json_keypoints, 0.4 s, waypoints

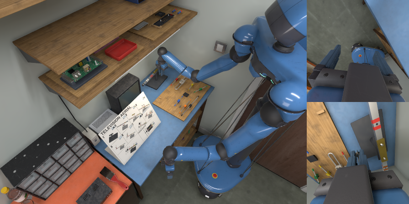R 516 -527 147, 4 -3 -100, 67 -74 5, 12. L 528 260 76, 0 0 -100, 0 -100 0, 94. Base. Camera 591 642 1196, 1 -63 -77, -100 4 -4
{"right": {"points": [511.5, -523.6, 267.2, 505.8, -515.6, 146.6, 527.2, -539.0, 148.2]}, "left": {"points": [527.6, 260.4, 196.4, 527.7, 203.4, 76.3, 527.7, 317.4, 76.4]}, "base": [0.0, 0.0, 0.000]}

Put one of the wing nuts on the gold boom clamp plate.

{"right": {"points": [541.5, -582.2, 290.2, 533.8, -577.4, 170.1, 550.4, -588.5, 170.3]}}
